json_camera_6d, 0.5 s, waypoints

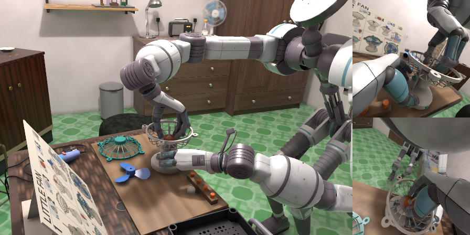R -26 55 1052, -6 91 41, 96 -6 28, 36, tips 21 30 153, 33 86 155, 9 86 155. L -8 148 1051, -45 18 87, 89 4 45, 71, tips 19 -11 154, 30 -112 155, 8 -92 154. Base. Camera 1338, 5 -91 -40
{"right": {"position": [-0.026, 0.055, 1.052], "rotation": [-0.274, -0.409, 0.871, 0.960, -0.057, 0.275], "gripper": 0.036, "thumb": [0.021, 0.030, 0.153], "index": [0.033, 0.086, 0.155], "middle": [0.009, 0.086, 0.155]}, "left": {"position": [-0.008, 0.148, 1.051], "rotation": [-0.047, -0.982, 0.180, 0.892, 0.040, 0.450], "gripper": 0.071, "thumb": [0.019, -0.011, 0.154], "index": [0.030, -0.112, 0.155], "middle": [0.008, -0.092, 0.154]}, "base": [0.000, 0.000, 0.000]}

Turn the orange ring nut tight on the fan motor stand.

{"right": {"position": [-0.026, 0.057, 1.053], "rotation": [0.156, -0.398, 0.904, 0.986, 0.119, -0.117], "gripper": 0.027, "thumb": [0.021, 0.035, 0.152], "index": [0.033, 0.082, 0.155], "middle": [0.009, 0.083, 0.155]}, "left": {"position": [-0.009, 0.150, 1.053], "rotation": [-0.050, -0.982, 0.182, 0.895, 0.037, 0.444], "gripper": 0.070, "thumb": [0.020, -0.011, 0.154], "index": [0.030, -0.112, 0.154], "middle": [0.006, -0.091, 0.155]}, "base": [0.000, 0.000, 0.000]}
